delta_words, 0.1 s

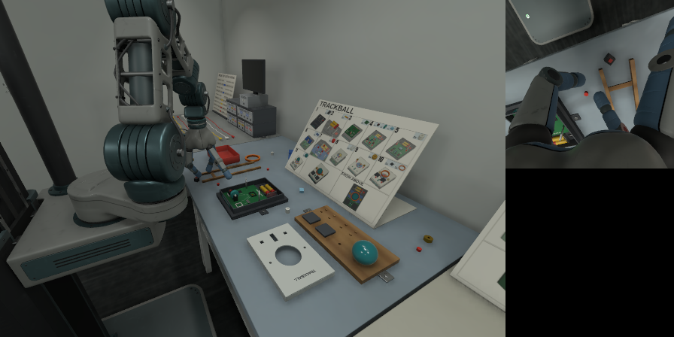R -184 363 721, 0 100 0, 61 0 79, 25, tips 0 -22 158, 124 0 138, 0 22 157, -124 0 138. Base. Camera 1224, -1 45 90, 100 2 0

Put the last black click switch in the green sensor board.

R left 29 down 5 away 27 ccw 8 open 1t500500500i500500500m500500500r500500499 B500500500
